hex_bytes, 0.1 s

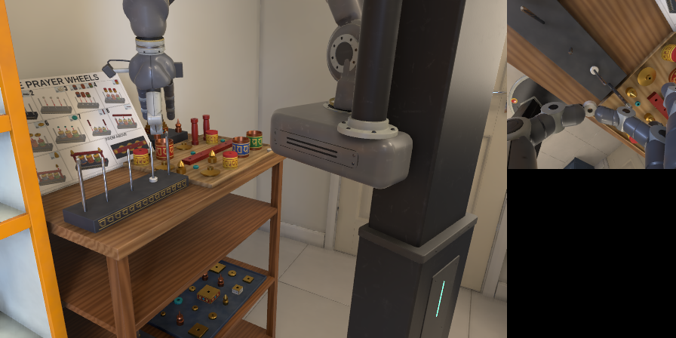R -222 219 882, -2 99 16, -19 -16 97, 11, tips 0 -20 158, 30 99 175, 0 14 160, -30 95 176. Base. Camera 396, 1 34 94, 100 -2 0

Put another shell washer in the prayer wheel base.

8FB7A5818806817787FFF800800800800800800800800800800800800800800800
